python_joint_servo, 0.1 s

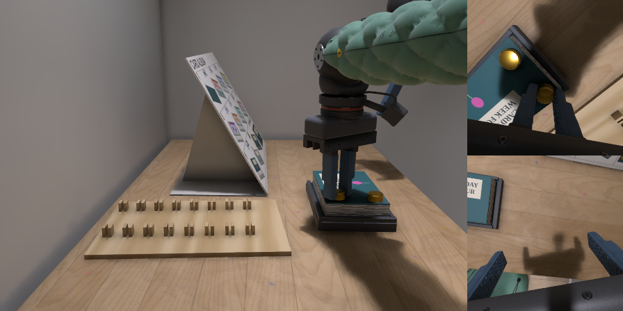R joints -13 10 -1 135 7 -101 166, 505 -281 963, 34 -3 -94, 34 -93 15, 110. L joints 50 28 -85 103 52 -84 20, 609 -6 862, 0 0 -100, 82 57 -1, 22. Torso joints 914. Base. Camera 732 635 1092, 6 -96 -26, -100 -6 -1
right.servo_j([-0.229, 0.180, -0.016, 2.354, 0.115, -1.765, 2.894])
right.gripper.move(0.110)
left.servo_j([0.866, 0.493, -1.478, 1.800, 0.911, -1.468, 0.352])
left.gripper.move(0.022)
torso.move(0.914)
base.move(0.000, 0.000, 0.000)

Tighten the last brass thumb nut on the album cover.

right.servo_j([-0.228, 0.181, -0.015, 2.355, 0.116, -1.768, 2.894])
left.servo_j([0.943, 0.498, -1.574, 1.803, 0.955, -1.414, -0.081])
left.gripper.move(0.000)
torso.move(0.913)
